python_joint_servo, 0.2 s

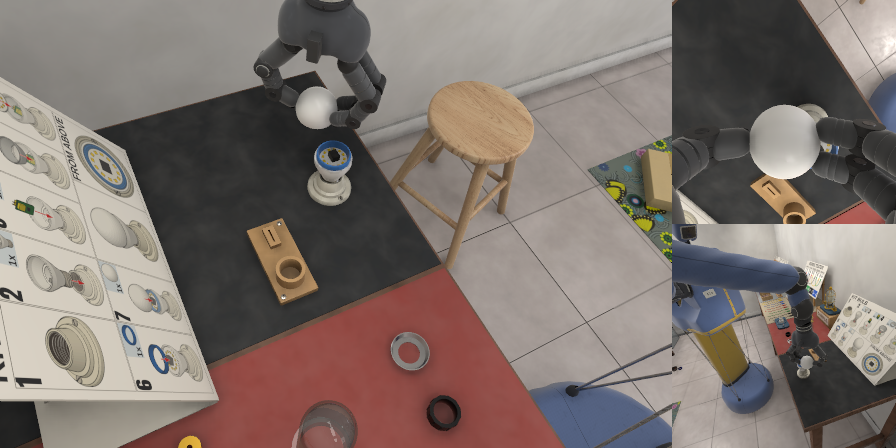R joints 112 22 -122 94 -65 18 -27, 825 -99 126, 1 0 -100, -99 -13 -1, 48, tips 0 -37 161, 15 33 160, -15 33 161. Torso joints 647. Camera 639 401 664, 14 -53 -84, -92 -39 9
arm.servo_j([1.963, 0.391, -2.129, 1.644, -1.140, 0.318, -0.477])
arm.gripper.move(0.048)
arm.move_thumb(0.000, -0.037, 0.161)
arm.move_index(0.015, 0.033, 0.160)
arm.move_middle(-0.015, 0.033, 0.161)
torso.move(0.647)

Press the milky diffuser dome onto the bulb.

arm.servo_j([1.975, 0.387, -2.110, 1.710, -1.145, 0.315, -0.411])
arm.gripper.move(0.033)
arm.move_thumb(0.000, -0.032, 0.160)
arm.move_index(0.015, 0.030, 0.159)
arm.move_middle(-0.015, 0.031, 0.160)
torso.move(0.645)
